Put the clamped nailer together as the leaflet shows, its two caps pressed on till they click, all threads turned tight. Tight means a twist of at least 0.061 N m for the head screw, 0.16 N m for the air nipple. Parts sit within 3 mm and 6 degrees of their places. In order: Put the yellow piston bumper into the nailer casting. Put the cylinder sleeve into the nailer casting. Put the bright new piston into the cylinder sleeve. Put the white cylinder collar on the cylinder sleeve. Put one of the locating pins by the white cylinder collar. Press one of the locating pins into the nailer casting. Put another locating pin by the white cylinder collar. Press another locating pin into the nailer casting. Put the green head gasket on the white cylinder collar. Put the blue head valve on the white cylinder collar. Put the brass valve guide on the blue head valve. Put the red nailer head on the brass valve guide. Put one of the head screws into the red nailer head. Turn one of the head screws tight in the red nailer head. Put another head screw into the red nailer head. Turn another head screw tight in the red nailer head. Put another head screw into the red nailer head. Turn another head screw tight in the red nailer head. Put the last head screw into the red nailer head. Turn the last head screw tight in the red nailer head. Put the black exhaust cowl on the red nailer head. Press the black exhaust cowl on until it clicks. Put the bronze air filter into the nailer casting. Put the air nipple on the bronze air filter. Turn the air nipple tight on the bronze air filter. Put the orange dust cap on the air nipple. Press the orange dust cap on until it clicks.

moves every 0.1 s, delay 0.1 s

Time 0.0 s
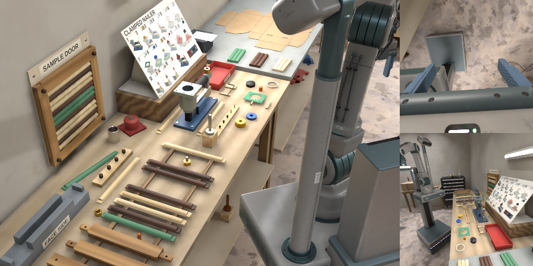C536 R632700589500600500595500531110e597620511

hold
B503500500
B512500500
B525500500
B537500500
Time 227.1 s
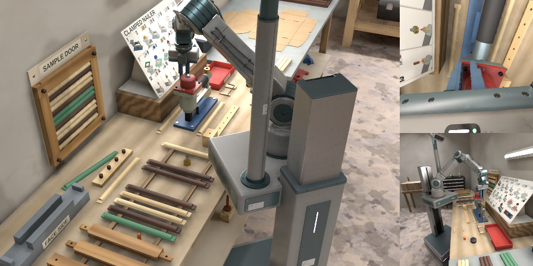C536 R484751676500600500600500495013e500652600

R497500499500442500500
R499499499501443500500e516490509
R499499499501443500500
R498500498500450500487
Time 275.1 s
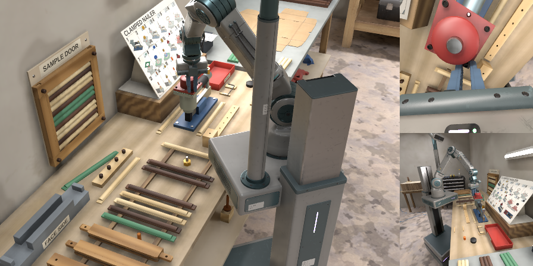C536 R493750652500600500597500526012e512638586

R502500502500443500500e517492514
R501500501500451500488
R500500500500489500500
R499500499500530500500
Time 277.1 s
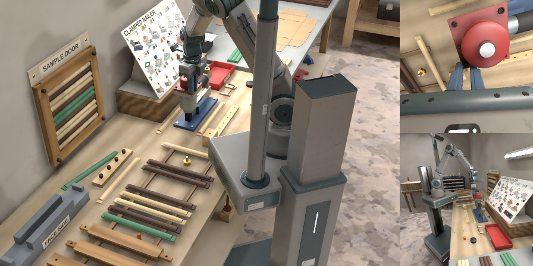C536 R493751652500600500549500587007e519634592

R499499499500550500500
R499499499500555500500
R498499499500555500500e481510485
R498499500500554499500
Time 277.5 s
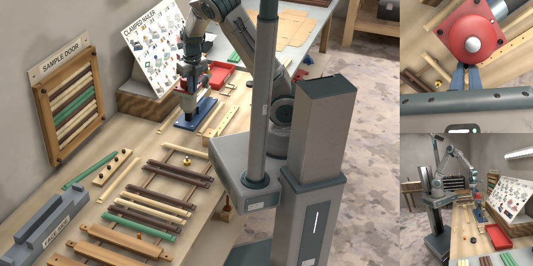C536 R493751652500600500587500548007e514637588

R498499500500554499500
R498499500501550500500e482513486
R499499501501532500500
hold
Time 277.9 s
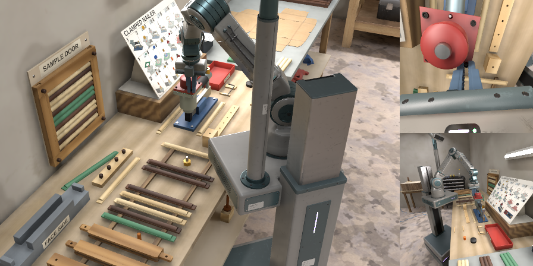C536 R492751652500600500597500474007e506642582

R500499500500502500500
hold
hold
hold
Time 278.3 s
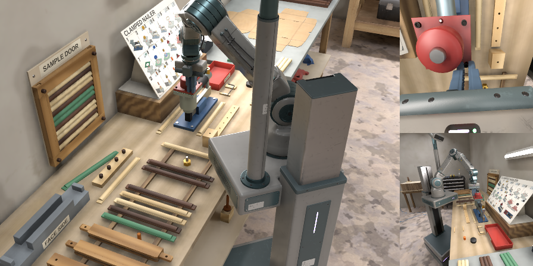C536 R492751652500600500593500464007e505643581

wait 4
R501499500500478500510
R502499499500456500506
R503499500500447500500e520486513
R503499500500446500500
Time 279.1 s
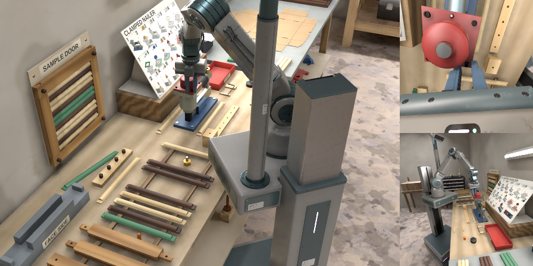C536 R492751652500600500600500493014e509640583

R502500500500446500500e517490513
R502500501500446500500
R502500502500446500500
R501499502500454500487
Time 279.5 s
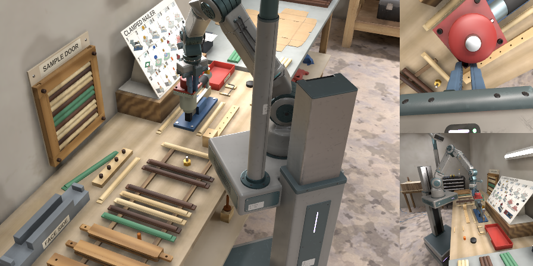C536 R493751652500600500576500565013e516635589

R500499501500491500500e501500501
R499500499500532500500
R499500498500554500500
R498500499500558500500e481510484
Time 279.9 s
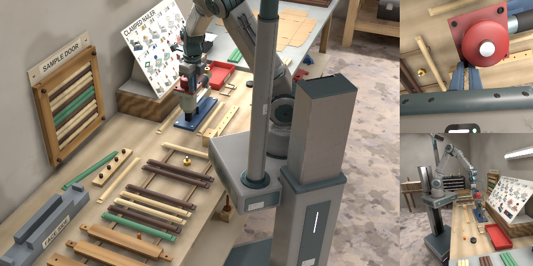C536 R493751652500600500564500577007e518635590

R498500499500558500500
R498500500500558500500
R498500500500557500500e478515484
R499500500500549500510
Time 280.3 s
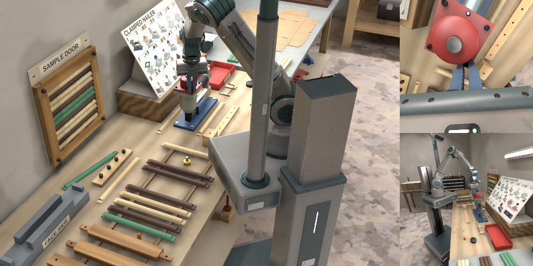C536 R492751652500600500600500504007e510639584

R500500500500511500505
R502500500500469500500
R503500501500447500500e518487513
R503500500500443500500
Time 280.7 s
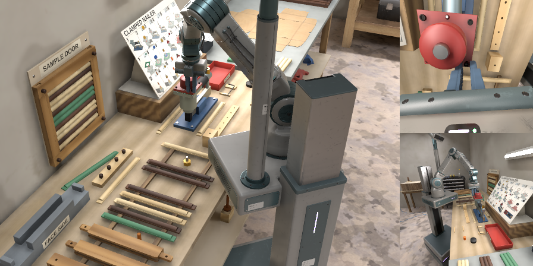C536 R492751652500600500599500485012e508640583

R502500500500443500500
R502499501500443500500e518490514
R502499502500442500500
R501500501500450500488
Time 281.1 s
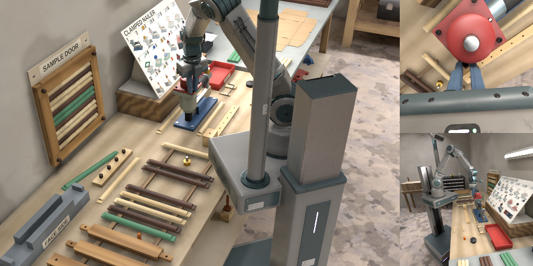C536 R493751652500600500578500563012e516636589

R500500501500489500500
R500500499500531500500e489505490
R499500499500553500500
R498500499500558500500
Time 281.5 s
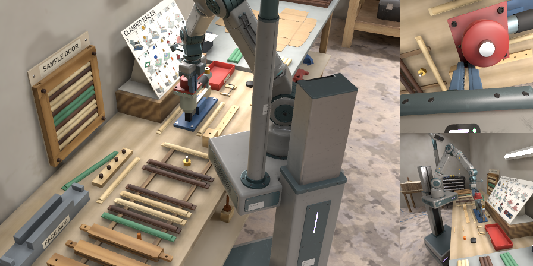C536 R493751652500600500564500577007e518635590

R498500499500558500500e480512484
R498500500500558500500
R498500500500558500500
R499500500500550500510e481514486
